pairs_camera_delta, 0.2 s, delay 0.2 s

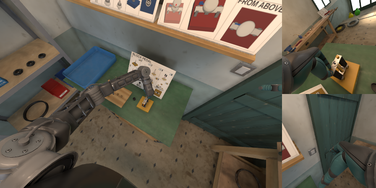R 415 -17 269, 0 -15 99, 100 1 0, 96, tips 15 -12 123, 21 106 124, 4 106 125, -13 107 122. L 53 20 777, 1 44 90, -43 -81 40, 0, tips 15 -36 124, 16 -58 124, 6 -44 64, -10 -42 57. Base. Head 31 64. Camera 846, 0 -44 -90

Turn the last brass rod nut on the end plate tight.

R: position x=+0 y=+0 z=+0 rotation rx=+0.0 ry=-0.1 rz=+0.0 | L: position x=+0 y=-1 z=-1 rotation rx=+0.2 ry=+6.0 rz=+13.7 thumb thumb_x=+0 thumb_y=-9 thumb_z=-3 index index_x=+1 index_y=+8 index_z=-3 middle middle_x=+0 middle_y=+0 middle_z=-1 ring ring_x=+0 ring_y=+0 ring_z=-1 | base forward=+0 left=+0 turn_left=+0.0
